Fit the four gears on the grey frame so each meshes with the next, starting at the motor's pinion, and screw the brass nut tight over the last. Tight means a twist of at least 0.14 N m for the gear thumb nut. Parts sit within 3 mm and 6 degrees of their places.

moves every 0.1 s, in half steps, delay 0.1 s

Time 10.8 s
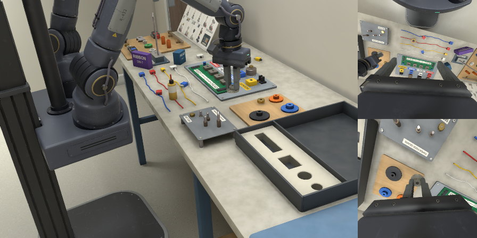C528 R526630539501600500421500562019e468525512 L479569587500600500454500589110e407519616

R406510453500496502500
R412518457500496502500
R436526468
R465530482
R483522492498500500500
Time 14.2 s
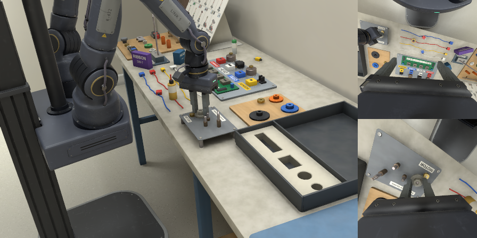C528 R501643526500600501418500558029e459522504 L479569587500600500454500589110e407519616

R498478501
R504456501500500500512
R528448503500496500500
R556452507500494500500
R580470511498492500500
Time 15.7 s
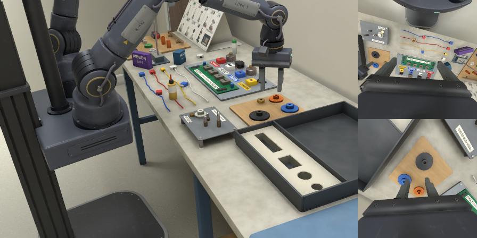C528 R559632532500600500408500538041e487540516 L479569587500600500454500589110e407519616

R570536510500492498500
R542542506
R514538501500498498500
R500522500
hold
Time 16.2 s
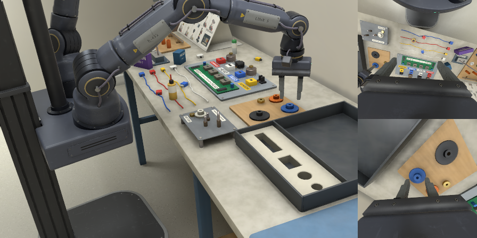C528 R572642533500600500406500533041e499556520 L479569587500600500454500589110e407519616

hold
hold
hold
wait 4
R498512500
R496526499
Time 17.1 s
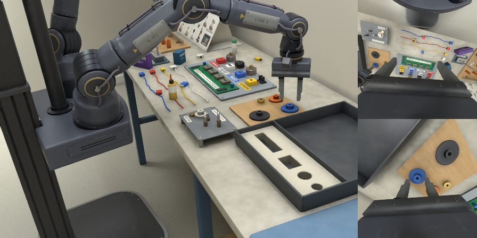C528 R572642533500600500406500533041e499556520 L479569587500600500454500589110e407519616

R496530499
R498522501
R498510501
R498502501
hold
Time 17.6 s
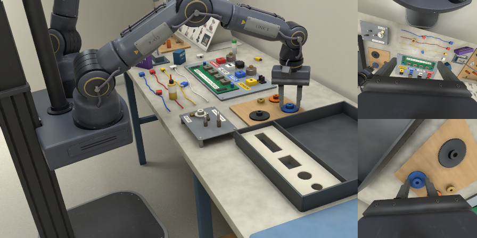C528 R572649533500600500406500533041e501558520 L479569587500600500454500589110e407519616

R498498500500500500460
hold
hold
hold
hold
hold
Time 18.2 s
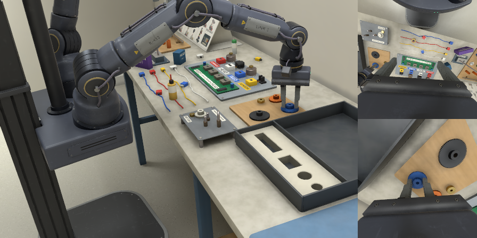C528 R572649533500600500406500533023e501559520 L479569587500600500454500589110e407519616

hold
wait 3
R496474501
R490450500
R472428496498498500500
R449420490
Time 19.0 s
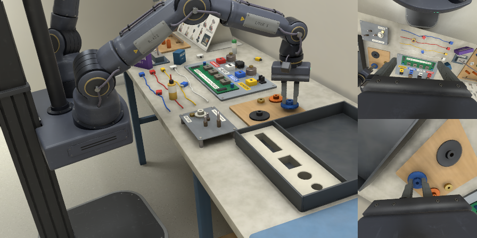C528 R571644533500600500406500533022e499556520 L479569587500600500454500589110e407519616

R426436485500496500500
R407458478500494502500
R396480478500494502500
R394492479500494500500
R392496477500494500500
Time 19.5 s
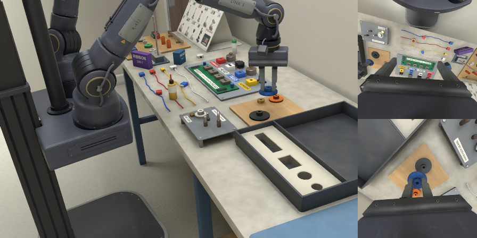C528 R551630528500600500404500529022e482535513 L479569587500600500454500589110e407519616

R394498477500494502500
R394500477500494502500
R394500477500494500500
R394504477
R404512480500496502500
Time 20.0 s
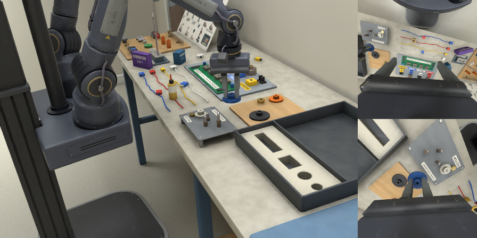C528 R522630522501600500403501523022e462523502 L479569587500600500454500589110e407519616

R429520485
R455524491
R478516497
hold
hold
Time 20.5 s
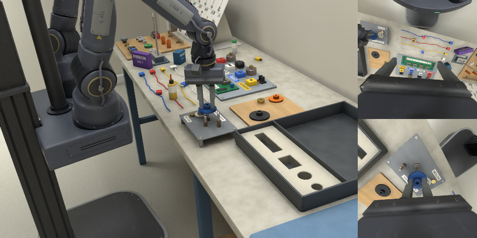C528 R506635518500600500402500522022e454521498 L479569587500600500454500589110e407519616

hold
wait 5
R498500500
R500504500
R500508500
R500508500
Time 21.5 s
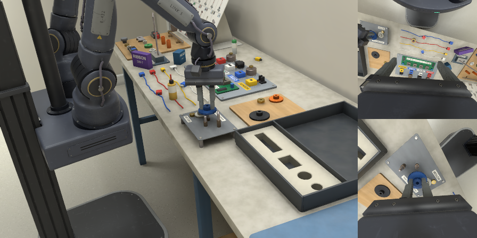C528 R506636518500600500402500522022e455521498 L479569587500600500454500589110e407519616

R498508500
R498508500
R498508500
R498508501500500498500
R498508501
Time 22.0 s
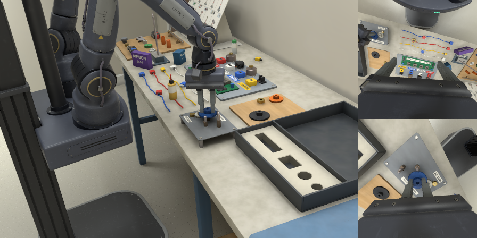C528 R506639518500600500402500522022e457522499 L479569587500600500454500589110e407519616

R498508500
R498508500
R498508501
R498504501500500500510
hold
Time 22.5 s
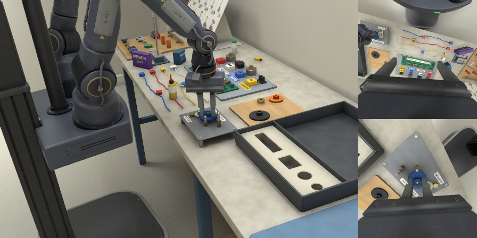C528 R506641518501600500402501522022e459522500 L479569587500600500454500589110e407519616

R498500500
hold
hold
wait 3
R501474502
R508454508500500500503
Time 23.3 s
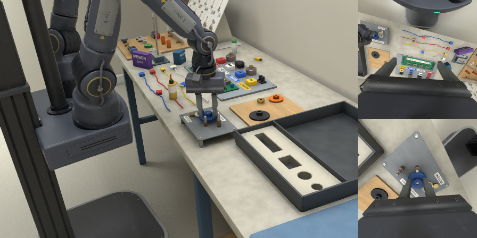C528 R506641518500600500402500522032e459522500 L479569587500600500454500589110e407519616

R536454523
R567464540500504500500
R585480551500506500500
R588494554500506500503e566524552
R592498556500506500500
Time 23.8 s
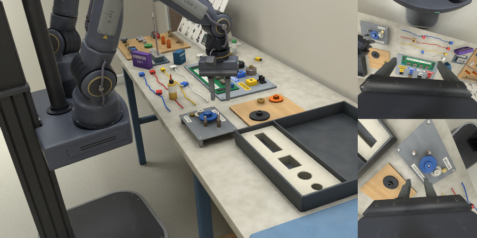C528 R519632526500600500403500524035e463523503 L479569587500600500454500589110e407519616

R590498554500508498500
R592498554500508498500
R590498554500508500500
R590498554500508500500
R590502552500508498500
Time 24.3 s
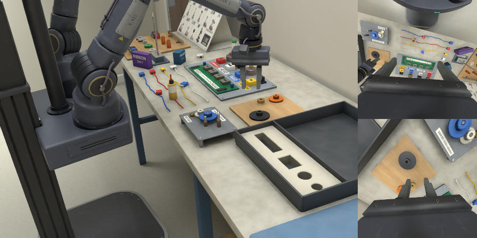C528 R545632541499600500405499531035e481534518 L479569587500600500454500589110e407519616

R584516546500506498500
R568534541500504498500
R542544524500504498500
R514542510
R500524500
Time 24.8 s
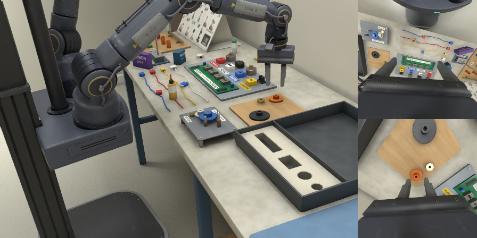C528 R565639552499600500407499536035e496552529 L479569587500600500454500589110e407519616

hold
hold
hold
hold
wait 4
R500512500
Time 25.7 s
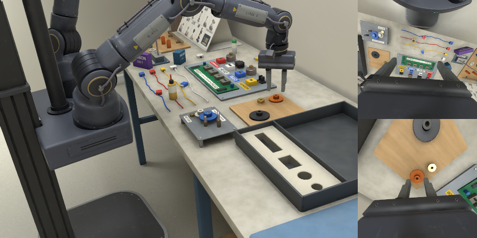C528 R565642552500600500407500536035e497553529 L479569587500600500454500589110e407519616

R500528500
R498530500
R496522499
R498512500
hold
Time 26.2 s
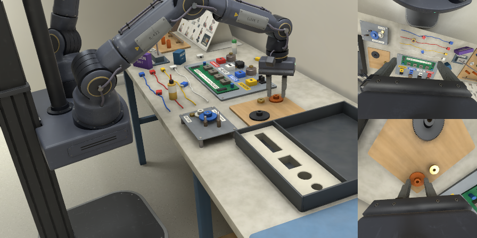C528 R565648552500600500407500536035e498556529 L479569587500600500454500589110e407519616

hold
R496498499500500498465
hold
hold
R500496502
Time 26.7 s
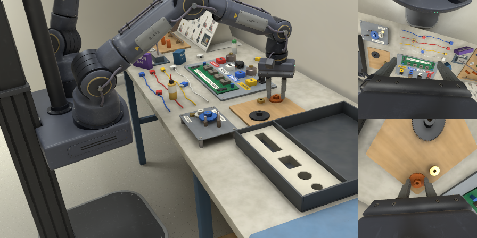C528 R565649552500600500407500536035e498556529 L479569587500600500454500589110e407519616

hold
hold
hold
hold
R498478500
R498454500
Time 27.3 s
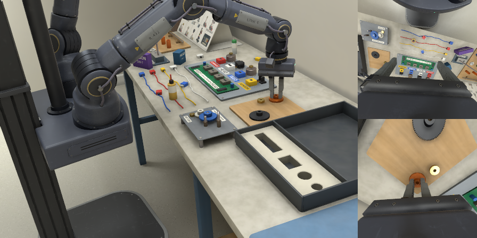C528 R565649552501600500407500536017e498556529 L479569587500600500454500589110e407519616

R498428500500498500500
R492412498
R471418485
R448440467498498501500
R429466452500496502500
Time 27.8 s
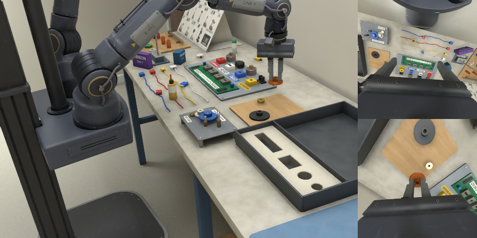C528 R563631551501600500406500535017e492546526 L479569587500600500454500589110e407519616

R418488446500496500500
R414498445500498500500
R414500445500496502500
R415500443
R413498443500496500500
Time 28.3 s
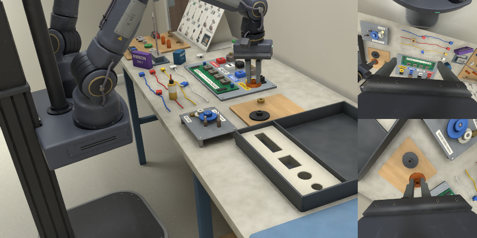C528 R542627537500600500405500532017e477531513 L479569587500600500454500589110e407519616

R412498444
R415498443500498502500
R415498443500498502500
R416500445498496500500
R418506448
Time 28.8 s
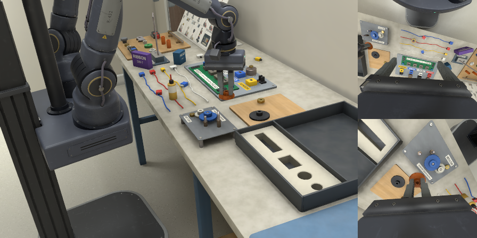C528 R519627521500600501404500530017e458522500 L479569587500600500454500589110e407519616

R427512454500498502500
R450524468
R477532484
R491522496
hold
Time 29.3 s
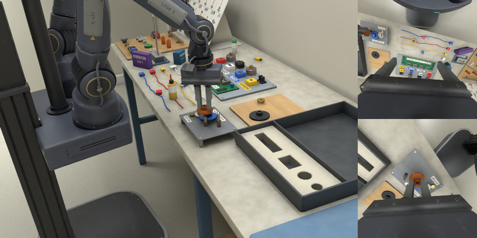C528 R503632510500600500404500528017e448520494 L479569587500600500454500589110e407519616

hold
hold
hold
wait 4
R500500500
R500504500
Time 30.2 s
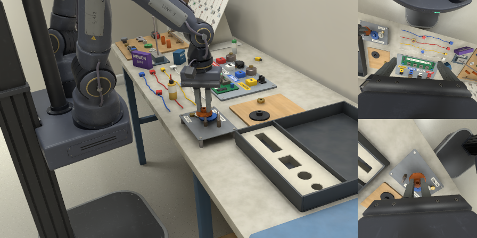C528 R503633510500600500404500528017e449520495 L479569587500600500454500589110e407519616

R500508500
R498508500500500498500
R498508500
R498508500
R498508501
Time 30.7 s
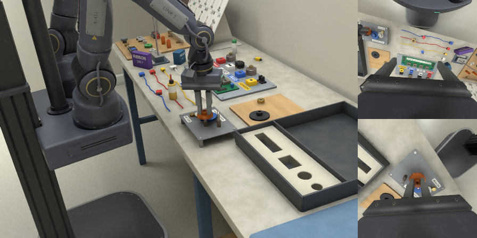C528 R503635510500600500404500528017e450520495 L479569587500600500454500589110e407519616

R498510501
R498508501
R498506500
R498506500
R498508501
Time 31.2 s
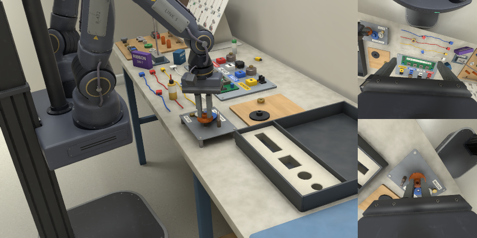C528 R503638510500600500404500528017e453521496 L479569587500600500454500589110e407519616

R498506501500500500510
hold
hold
hold
hold
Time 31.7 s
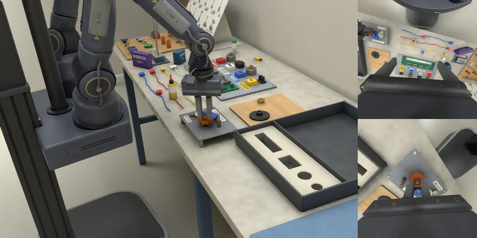C528 R503639510500600500404500528022e454521496 L479569587500600500454500589110e407519616

hold
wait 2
R500478500
R503456503500500500508
R524446512
R552448523
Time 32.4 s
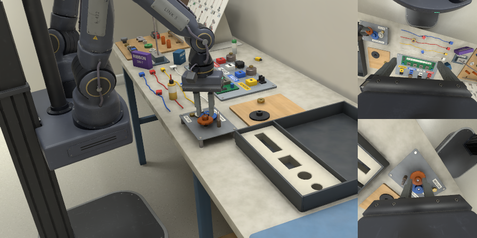C528 R504635510500600500404500528027e451520495 L479569587500600500454500589110e407519616

R575468530
R586490535500502500500
R592498536e575522546
R592500536500502500500
R592500536
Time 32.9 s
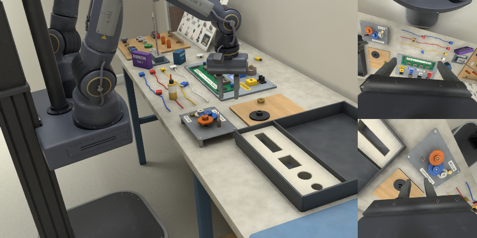C528 R525628518500600500404500529035e463524502 L479569587500600500454500589110e407519616

R586506535500502498500
R568534526
R543562516
R519564508500502498500
R503548503
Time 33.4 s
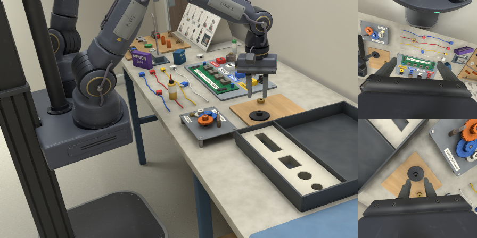C528 R546636526500600500405500530035e481534512 L479569587500600500454500589110e407519616

R496524501
hold
R498498500
hold
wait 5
R498512501498500501500
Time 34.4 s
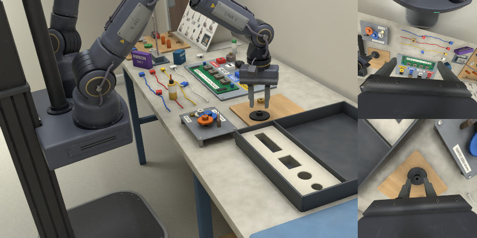C528 R546642526500600501405500531035e484537513 L479569587500600500454500589110e407519616

R498526500
R498528500
R498520500
R498512501
hold
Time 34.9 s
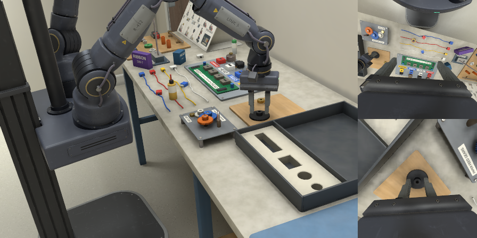C528 R546648526500600500405500531035e487540514 L479569587500600500454500589110e407519616

hold
R498496500500500500466
hold
hold
R498498501
hold
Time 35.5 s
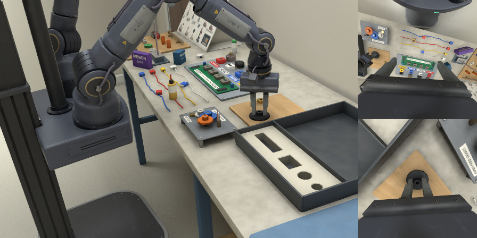C528 R546649526499600500405499531020e487540514 L479569587500600500454500589110e407519616

hold
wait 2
R498476501
R496452499
R487426495
R476412488
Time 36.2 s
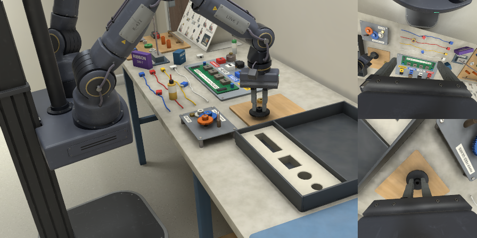C528 R546644526499600500405500531019e485538513 L479569587500600500454500589110e407519616

R454418477
R433436464500500500500
R420462456
R414484453
R412498453500498500500
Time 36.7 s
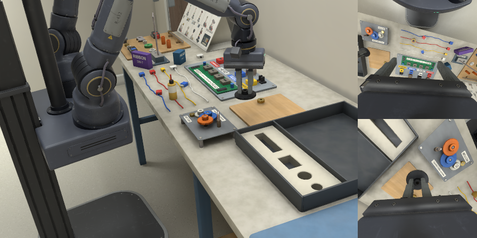C528 R532626518500600500405500531019e467525504 L479569587500600500454500589110e407519616

R414504453
R433510464
R456514477
R478510489
hold
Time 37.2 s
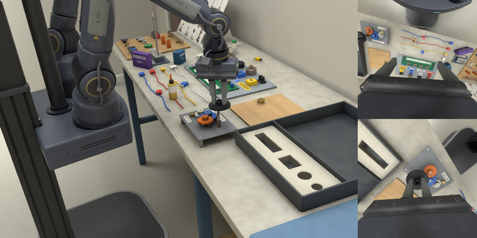C528 R513628508500600500405500530019e452521496 L479569587500600500454500589110e407519616

hold
R498498501
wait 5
R498500500
R498504500500502500500
R498508500
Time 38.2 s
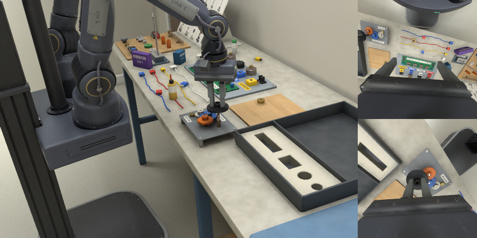C528 R513628507500600500405500530019e452521496 L479569587500600500454500589110e407519616

R498510500
R498510500
R498508501
R498508501
R498508501
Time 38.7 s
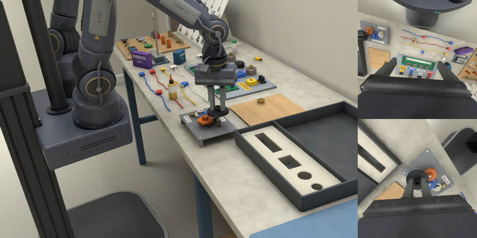C528 R513632507500600500405500531019e454521497 L479569587500600500454500589110e407519616

R498508501
R498508500
R498510500
R498510501
R498508501
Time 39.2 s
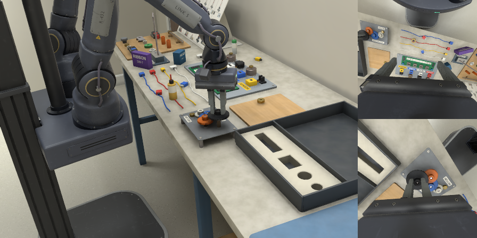C528 R513635507500600500405500531019e456522497 L479569587500600500454500589110e407519616

R498508500
R498508500
R498508501
R498506501500500500510
R498502501500500500507
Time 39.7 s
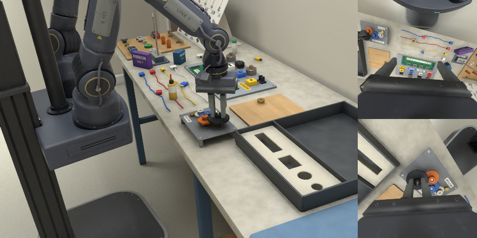C528 R513637507500600500405500531019e459522498 L479569587500600500454500589110e407519616

hold
hold
hold
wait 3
R498478500
R501458504500498500513
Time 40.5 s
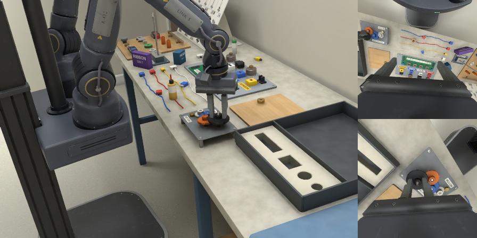C528 R513638507500600500405500531026e459523498 L479569587500600500454500589110e407519616

R517448523500490500500
R537452544500482500500
R551472561500476500500 L498500501
R558490569500470500500
R558498567500468500500
